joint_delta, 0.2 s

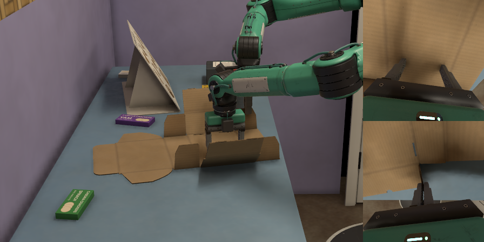R joints 74 35 -91 105 74 -85 71, 538 -130 70, 0 -2 -100, -1 -100 2, 4. L joints 76 16 -97 72 80 -75 -33, 656 47 15, 0 -1 -100, -100 1 0, 83. Torso joints 634. Base. Camera 1006 1595 727, -13 -92 -36, -99 16 -4

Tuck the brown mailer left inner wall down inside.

R501501501497502499496499 L487496494489492516496499 T499 B500500500
